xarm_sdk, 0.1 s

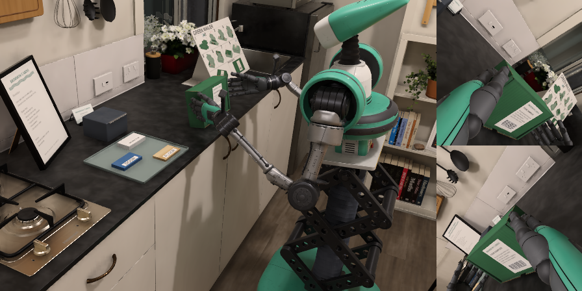R 468 -72 1026, 11 99 -2, 98 -11 -15, 30, tips 55 104 74, 27 143 96, 6 155 100, -18 145 97, -40 123 85. L 474 108 1024, 9 -100 -1, -98 -9 15, 30, tips 55 -104 74, 27 -143 96, 5 -155 100, -17 -145 97, -40 -123 85. Base. Camera -162 1501 1631, 36 -81 -46, -90 -44 6
right.set_servo_cartesian([467.9, -71.9, 1025.7, -99.3, -81.4, 3.2])
right.set_gripper_position(270)
right.move_thumb(55.4, 103.8, 74.0)
right.move_index(26.8, 143.2, 96.5)
right.move_middle(5.6, 155.2, 99.7)
right.move_ring(-17.7, 145.3, 97.3)
right.move_little(-39.8, 123.0, 85.0)
left.set_servo_cartesian([473.9, 108.4, 1024.0, 94.8, -81.1, 0.2])
left.set_gripper_position(270)
left.move_thumb(55.2, -103.6, 74.2)
left.move_index(27.0, -143.3, 96.1)
left.move_middle(4.7, -154.8, 99.8)
left.move_ring(-17.2, -144.5, 97.5)
left.move_little(-40.3, -123.0, 85.3)
base.move(0.0, 0.0, 0.0)

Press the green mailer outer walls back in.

right.set_servo_cartesian([480.1, -74.9, 1035.5, -93.3, -75.4, 0.8])
right.set_gripper_position(240)
right.move_thumb(55.3, 103.8, 73.9)
right.move_index(26.9, 143.2, 96.2)
right.move_middle(5.7, 149.2, 106.5)
right.move_ring(-17.7, 145.6, 96.9)
left.set_servo_cartesian([486.1, 112.3, 1034.7, 92.3, -75.1, -0.8])
left.set_gripper_position(266)
left.move_thumb(55.6, -103.4, 74.0)
left.move_index(27.0, -144.3, 96.1)
left.move_middle(5.2, -150.9, 104.8)
left.move_ring(-17.2, -144.3, 97.7)
left.move_little(-40.3, -123.1, 85.4)
base.move(0.2, 0.1, 0.0)
